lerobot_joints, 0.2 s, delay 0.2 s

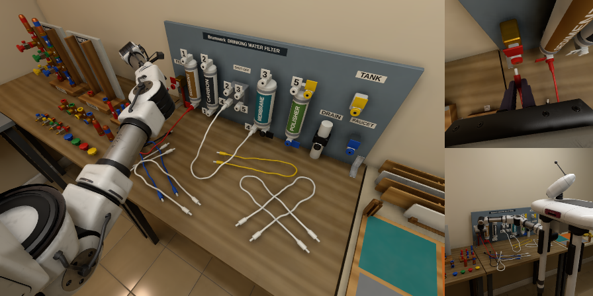R joints -12 99 -102 52 80 -75 67, 873 415 161, 45 -1 -89, 0 -100 1, 12. Torso joints 663. Base. Camera 294 -296 684, 57 39 -72, 54 -84 -4
{"j1.pos": -12.3, "j2.pos": 99.2, "j3.pos": -101.8, "j4.pos": 52.4, "j5.pos": 79.8, "j6.pos": -75.5, "j7.pos": 67.1, "grip.pos": 11, "t1.pos": 663.1, "forward.pos": 0.0, "left.pos": 0.0, "turn_left.pos": 0.0}

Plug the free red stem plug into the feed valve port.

{"j1.pos": -12.0, "j2.pos": 98.8, "j3.pos": -101.7, "j4.pos": 51.9, "j5.pos": 80.0, "j6.pos": -75.1, "j7.pos": 65.9, "grip.pos": 0, "t1.pos": 663.0, "forward.pos": 0.0, "left.pos": 0.0, "turn_left.pos": 0.0}
